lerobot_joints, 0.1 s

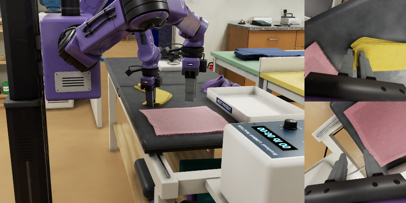R joints 141 55 45 126 -42 -89 108, 403 -213 141, 0 0 -100, 42 91 0, 39. L joints 153 -14 20 133 -10 -19 9, 358 147 15, 7 9 -99, 56 82 12, 15. Torso joints 598. Base. Camera 38 -1263 439, 22 94 -28, 98 -22 1
{"right_j1.pos": 140.8, "right_j2.pos": 55.2, "right_j3.pos": 45.1, "right_j4.pos": 126.0, "right_j5.pos": -41.7, "right_j6.pos": -89.4, "right_j7.pos": 108.0, "right_grip.pos": 42, "left_j1.pos": 152.8, "left_j2.pos": -13.5, "left_j3.pos": 20.0, "left_j4.pos": 132.5, "left_j5.pos": -10.0, "left_j6.pos": -19.3, "left_j7.pos": 8.9, "left_grip.pos": 16, "t1.pos": 597.5, "forward.pos": 0.0, "left.pos": 0.0, "turn_left.pos": 0.0}

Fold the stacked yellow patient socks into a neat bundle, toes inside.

{"right_j1.pos": 140.8, "right_j2.pos": 55.1, "right_j3.pos": 45.2, "right_j4.pos": 125.8, "right_j5.pos": -41.6, "right_j6.pos": -89.4, "right_j7.pos": 108.0, "right_grip.pos": 42, "left_j1.pos": 152.8, "left_j2.pos": -14.9, "left_j3.pos": 19.4, "left_j4.pos": 132.2, "left_j5.pos": -10.3, "left_j6.pos": -18.9, "left_j7.pos": 9.1, "left_grip.pos": 11, "t1.pos": 597.3, "forward.pos": 0.0, "left.pos": 0.0, "turn_left.pos": 0.0}
